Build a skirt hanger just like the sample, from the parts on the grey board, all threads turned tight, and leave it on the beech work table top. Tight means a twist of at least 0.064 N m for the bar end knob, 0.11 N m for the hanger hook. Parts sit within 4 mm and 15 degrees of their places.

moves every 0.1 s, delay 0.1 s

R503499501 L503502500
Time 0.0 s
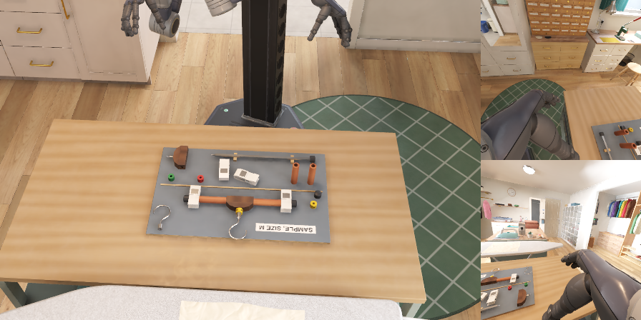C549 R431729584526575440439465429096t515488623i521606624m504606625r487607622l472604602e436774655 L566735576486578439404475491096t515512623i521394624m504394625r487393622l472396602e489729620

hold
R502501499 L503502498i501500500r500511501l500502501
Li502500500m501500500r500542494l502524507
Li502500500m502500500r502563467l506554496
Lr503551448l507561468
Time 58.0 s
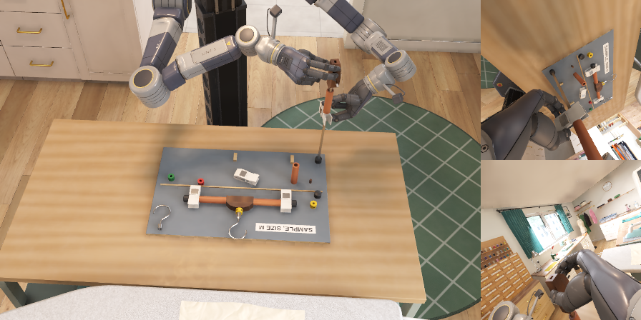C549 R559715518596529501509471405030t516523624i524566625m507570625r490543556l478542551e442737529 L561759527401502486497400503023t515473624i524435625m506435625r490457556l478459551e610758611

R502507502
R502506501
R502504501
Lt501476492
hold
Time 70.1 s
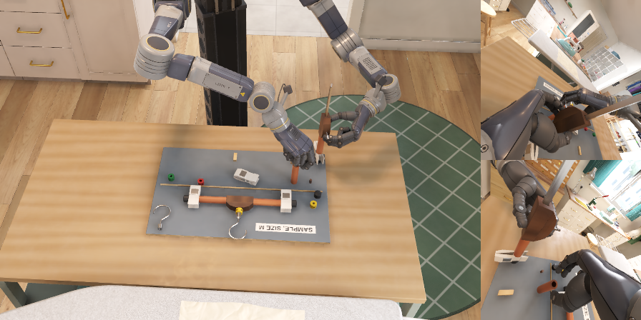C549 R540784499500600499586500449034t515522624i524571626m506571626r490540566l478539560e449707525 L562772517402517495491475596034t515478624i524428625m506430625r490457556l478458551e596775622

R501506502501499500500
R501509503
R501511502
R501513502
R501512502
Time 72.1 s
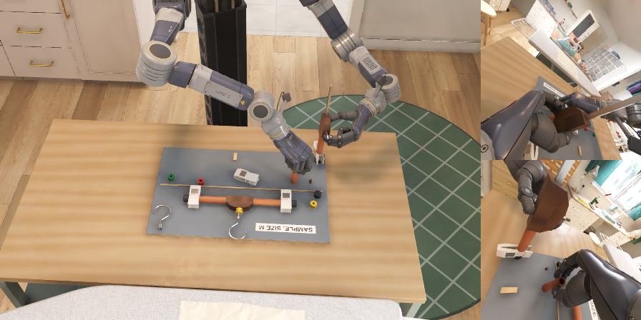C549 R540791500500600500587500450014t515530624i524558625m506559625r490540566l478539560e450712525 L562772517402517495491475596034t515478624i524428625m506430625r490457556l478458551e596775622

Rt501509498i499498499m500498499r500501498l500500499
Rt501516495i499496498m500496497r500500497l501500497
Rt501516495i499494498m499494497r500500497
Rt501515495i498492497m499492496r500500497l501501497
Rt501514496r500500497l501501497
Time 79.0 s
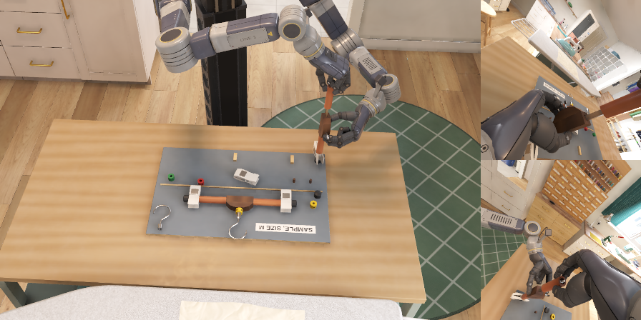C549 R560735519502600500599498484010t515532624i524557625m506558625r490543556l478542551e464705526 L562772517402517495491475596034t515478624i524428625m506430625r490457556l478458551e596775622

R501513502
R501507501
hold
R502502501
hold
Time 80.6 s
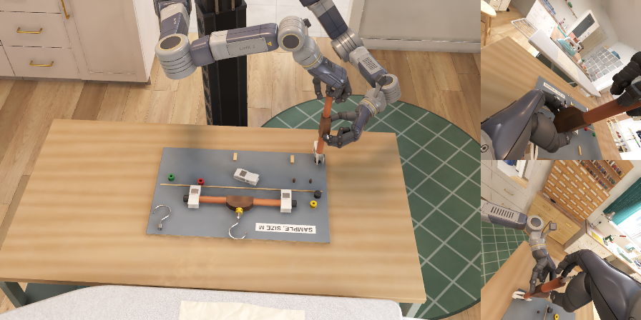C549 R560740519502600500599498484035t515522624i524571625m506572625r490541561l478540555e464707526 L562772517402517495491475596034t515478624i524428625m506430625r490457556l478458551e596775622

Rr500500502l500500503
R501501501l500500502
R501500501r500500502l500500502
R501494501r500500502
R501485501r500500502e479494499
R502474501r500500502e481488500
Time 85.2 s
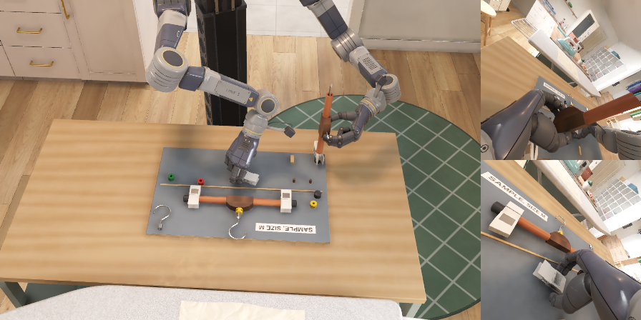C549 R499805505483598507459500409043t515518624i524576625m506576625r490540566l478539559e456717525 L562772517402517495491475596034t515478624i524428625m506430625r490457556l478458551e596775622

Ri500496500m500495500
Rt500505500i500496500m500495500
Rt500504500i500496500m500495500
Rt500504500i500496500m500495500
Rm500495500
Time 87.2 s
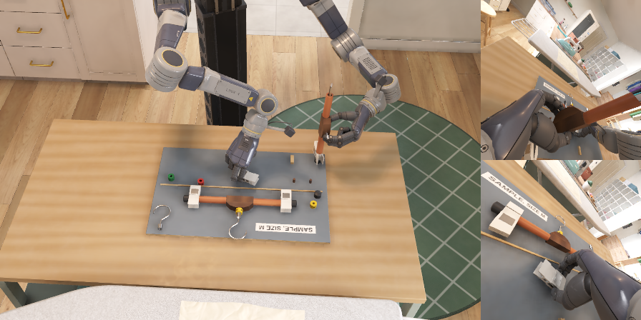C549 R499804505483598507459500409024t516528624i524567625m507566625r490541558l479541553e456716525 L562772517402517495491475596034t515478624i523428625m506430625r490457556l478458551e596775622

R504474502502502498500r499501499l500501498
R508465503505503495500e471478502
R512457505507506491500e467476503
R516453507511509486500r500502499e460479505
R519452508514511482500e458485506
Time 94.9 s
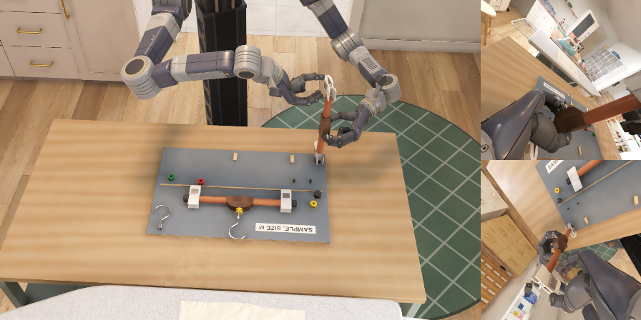C549 R550735522593506536497600491042t515518624i524575625m507575626r490541565l478539560e437727528 L562772518402517495491475596034t515479624i524428625m507430624r490457556l478458551e596775622

R499520482480479499500t500504499i500499500m500498499r500499501l501500500e495510503 Lt502486498m499506499
R506523481476475499500t500511498i499494500m500494499r500500498l500501498e504505500
R508524481473473499500t500499501i500501501m500500501r500500501l500500501
R508524482473473499500t500506500i500497500m500497500r500500499l500500499
R508524482473473498500t499493501i501502500m500503501r500500501l500500501
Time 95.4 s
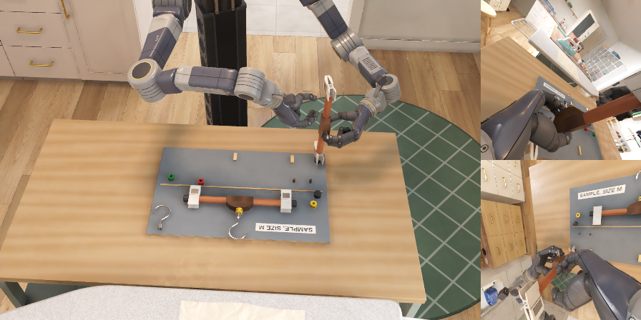C549 R549747513571526566512587453029t515527623i523571625m506570625r490540565l479539559e447728526 L562772517402517495491475596034t515479624i524428625m506430625r490457556l478458551e596775622

R508524482473473498500i500501500
R509524483472473498500
R509523484472473498500e507499500
R508523485473474498500e505500500
R508523485473474499500e504502501
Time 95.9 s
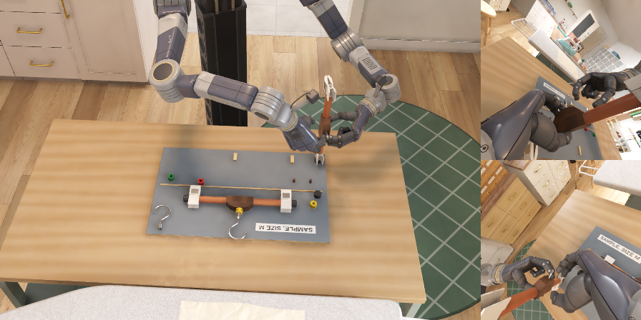C549 R552761503535560572546555431036t514521624i523572625m506572625r490541566l478539559e460727526 L562772517402517495491475596034t515479624i524428625m506430625r490457556l478458551e596775622

R508524486473473499500e502504502
R508524486473473498500e500505501
R507525487473473498500
R507525488472473498500
R506527489473473498500
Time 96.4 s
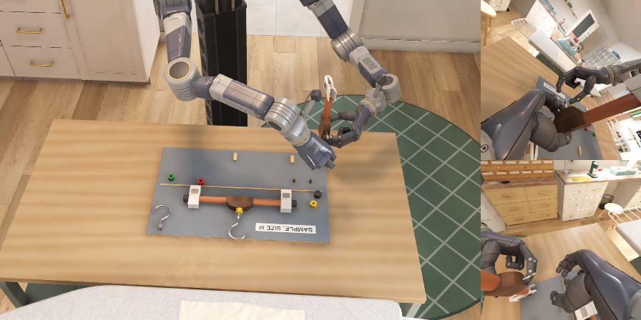C549 R555775494507590543581520445036t514521624i523572625m506572625r490541566l478539559e468729527 L562772517402517495491475596034t515479624i524428625m506430625r490457556l478458551e596775622

R505528490474474499500
R504530491477477499500
R504531493482482499500
R503528496488488499500
R502521498494494499500e486511501
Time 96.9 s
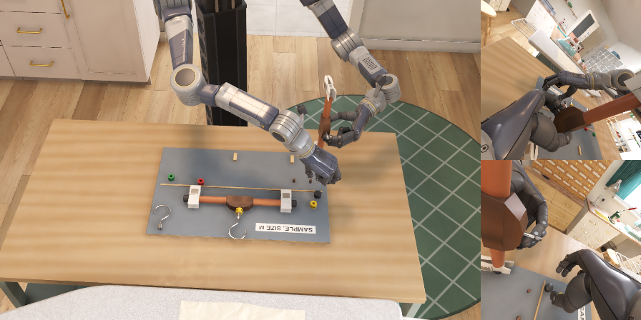C549 R556791487499600504598502479036t514521624i523572625m506572625r490541566l478539559e470737530 L562772517402517495491475596034t515479624i524428625m506430625r490457556l478458551e596775622

R501512499
R501505500499500500500
R501502502
hold
hold
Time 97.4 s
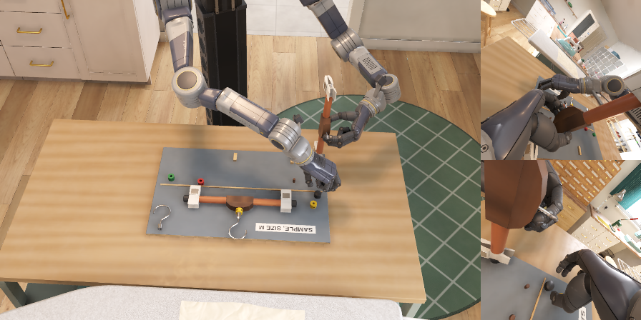C549 R556796486500600500598500482036t514521624i523572625m506572625r490541566l478539559e469738530 L562772517402517495491475596034t515479624i524428625m506430625r490457556l478458551e596775622

hold
hold
R501500501
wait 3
R501502501
R501504500
R501508501
R501511501
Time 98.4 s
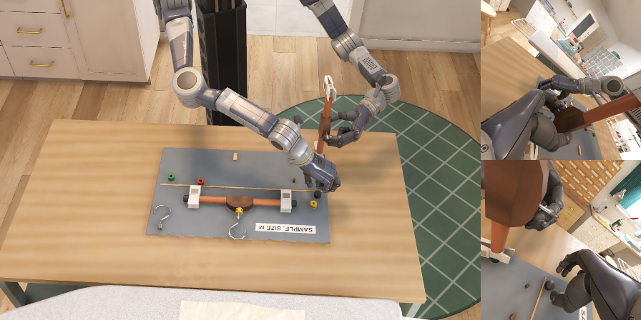C549 R556797486500600500598500482036t514521624i523572625m506572625r490541566l478539559e470739530 L562772517402517495491475596034t515479624i524428625m506430625r490457556l478458551e596775622

R501513501
R501515501
R501514501
R501512501
R501509501
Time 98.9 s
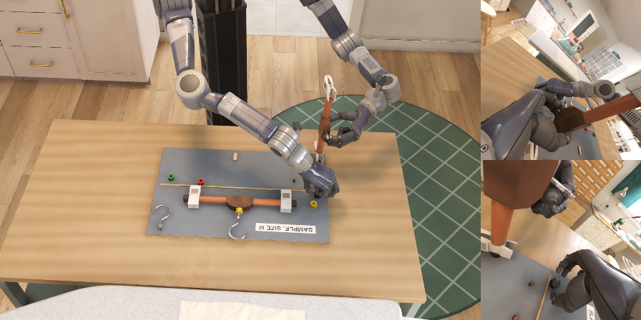C549 R556804486500600500598500482036t514521624i523572625m506572625r490541566l478539559e471742532 L562772517402517495491475596034t515479624i524428625m506430625r490457556l478458551e596775622

R501506501
hold
hold
Rt501504500i500496500m500496500
Rm500495500
Rt500504500i500495500m500495500
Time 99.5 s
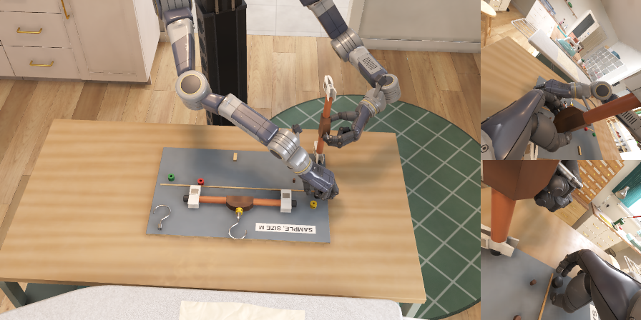C549 R556805486500600500598500482032t515523624i523571625m506570625r490541566l478539559e472743532 L562772517402517495491475596034t515479624i524428625m506430625r490457556l478458551e596775622

Rt500503500i500495500m500495500
Rt500503500i500495500m500495500
Ri500495500m500495500
Rt500503500i500495500m500495500
Rt500503500i500495500m500495500
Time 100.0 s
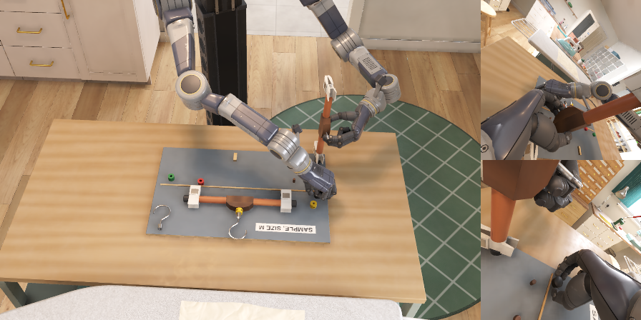C549 R556805486500600500598500482020t515527624i523563625m506562625r490541566l478539559e472742532 L562772517402517495491475596034t515479624i524428625m506430625r490457556l478458551e596775622

Rt500503500i500495500m500495500
Rt500499500i500499500m500499500
Rt500507499i500497499m500498499
Rt501515496i499495498m500495497r500500497l501500497 Lt500486497m501506498
Rt502520494i499492497m500492496
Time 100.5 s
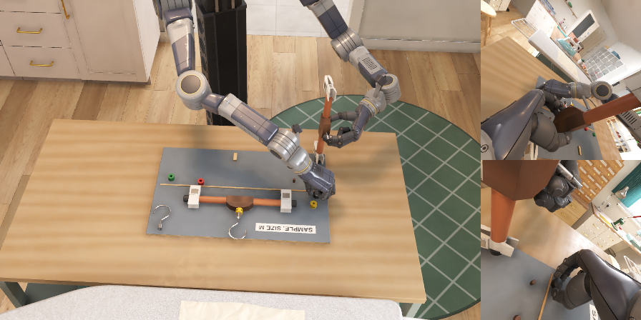C549 R556805486500600500598500482016t515529624i524560625m506559625r490541566l478539559e472742532 L562772517402517495491475596034t515479624i524428625m506430625r490457556l478458551e596775622

Rt502517494i498492497r500500497
Rt501518495i498490497m499490496r500500497l501500498
Rt501517495l500500498
Rr500500497l500500498
R501500501m500491496r500500497l500500498
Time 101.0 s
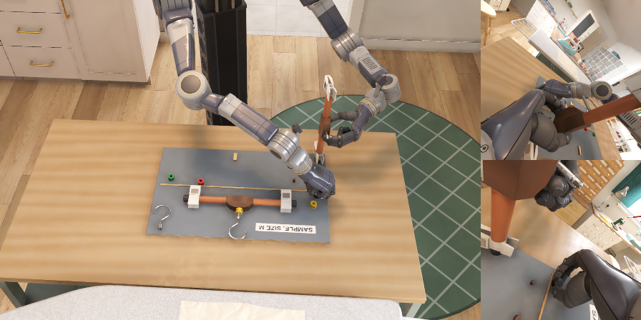C549 R556805486500600500598500482013t516530624i524559626m506558625r490540561l479539555e472742532 L562772518402517495491475596034t514478624i524428625m507429625r490457556l478458551e596775622

R501497501
R501492501500499500500m500492496r500501497l500501498
R501482502500498500500 Lt502486497i498507499
R500470505500497500500
R499459507500495500500t501518494r499501499l500501499e476484490
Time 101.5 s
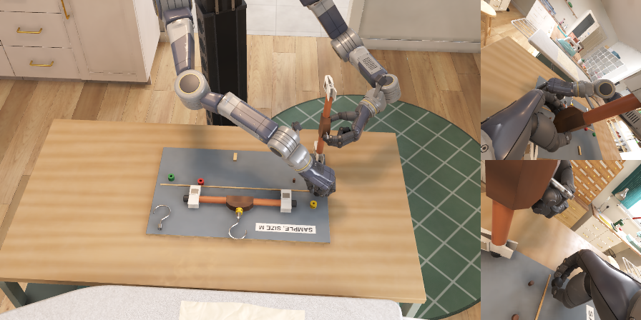C549 R556799486500600500599500484013t516530624i524559626m506558625r490541557l479540552e470740531 L562772517402517495491475596035t515478624i523428625m507429625r490457556l478458551e596775622

R497451510500491501500e477480490
R496448513500488501500e479480491
R495446515501486500500r500501499l500501499e481480492
R495446516501485500500e482480494 L501501501500501500500
R494446517500485500500e484479494 L501501501500502500500
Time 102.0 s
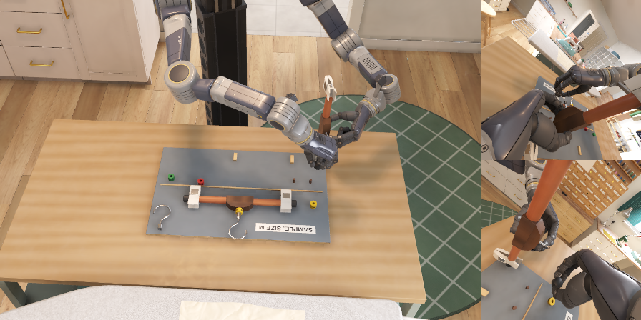C549 R554771492500600500600500504013t516531624i524559626m506558625r490542556l478542551e466726527 L562772518402517495491475596035t515478624i523428626m507429625r490457556l478458551e596775622

R494446518500485501500e486479496 L501502500500505500500
R494447519500484501500e489478497 L501502499500507500500
R494448520501484500500e488478498 L501501499500509500500
R493449522501485500500e489478498 L501501500500510500500
R492450525500485501500e490480499 L500501500500510500500
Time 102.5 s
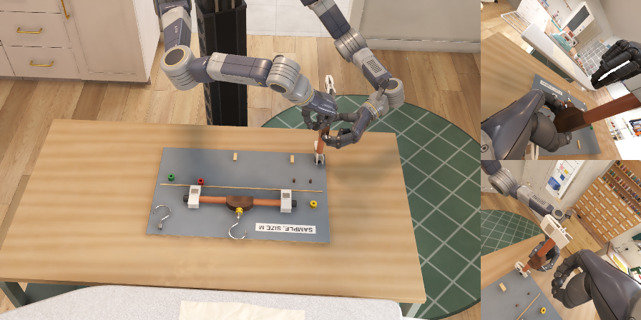C549 R549741502500600500594500533013t516531624i524559626m506558625r490543556l478542551e467712526 L562772517402517507503475597035t515478624i523428626m507429625r490457556l478458551e599771616

R495452527500485501500e493478500 L500501499500510500500i500508498
R504460527501485500500e499481502 L500501499500510500500t501483496i500509498m499508498
R515470527501485500500 L500502499500510500500t502481495i499510498m499509497
R525485522500488501500 L500502499500510500500t501487497i499507499m499506498
R531499516500492501500 L500502499500510500500t501486497i499508499
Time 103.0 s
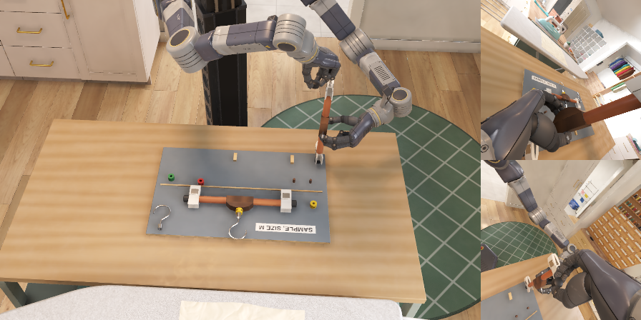C549 R551719517501600500581500559013t516531624i524559626m506558625r490543556l478542551e478701530 L561772517405517526521476595034t515478624i523428625m506429625r490457556l478458551e601764606

R526507509 L500502500500509500500t502483496i499509498m500507498
R516509504500499500500 L500502500500508500500t502481495i499510497m500508497
R508506501 L500502500500506500500t502480495m500509497
L500501500500504500500i499510498
Lt501484496i499509499m499507498
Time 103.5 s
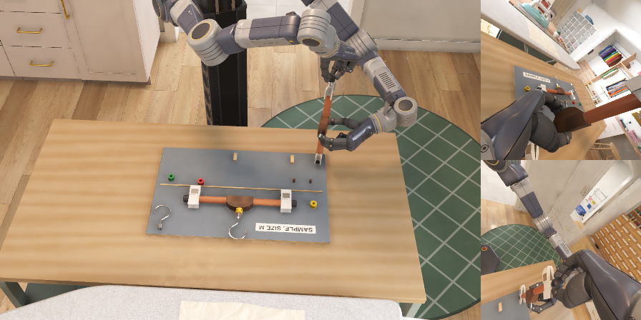C549 R560722520500600500578500563013t516531624i524559626m506558625r490543556l478542551e485702533 L561772518409516539535476591034t515478624i523428625m507430625r490457556l478458551e601759598

Lt501487497i500507499m499505498
hold
R502501500 Lt501484496i499508498m500507498
Lt501487497m500506498
hold
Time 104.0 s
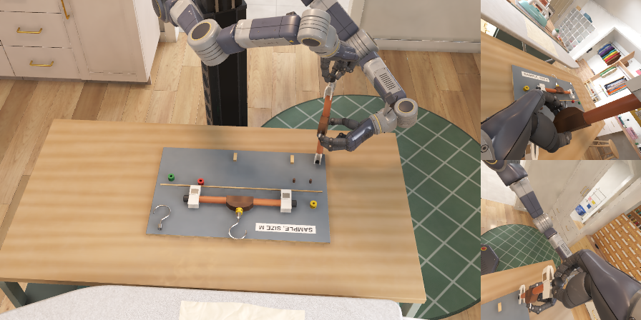C549 R560722520500600500578500563013t516531624i524559626m506558625r490543556l478542551e485702533 L561772518410516540536476590034t515478624i523428625m506429625r490457556l478458551e601759598

Li499507499m500506499
R503501499
hold
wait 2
R502501501
hold
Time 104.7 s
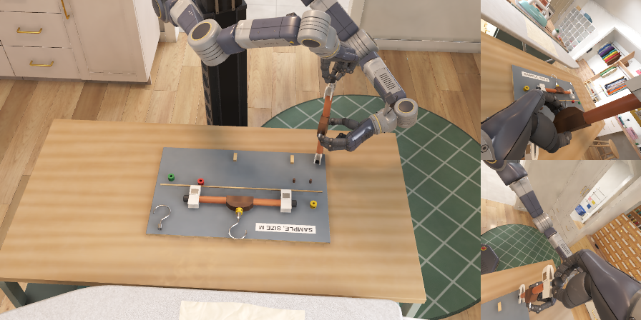C549 R560722520500600500578500563013t516531624i524559626m506558625r490543556l478542551e485702533 L561772518410516540536476590035t515478624i523428625m506429625r490457556l478458551e601759598

R502502502
R502503502
R502503502
R502503501
hold
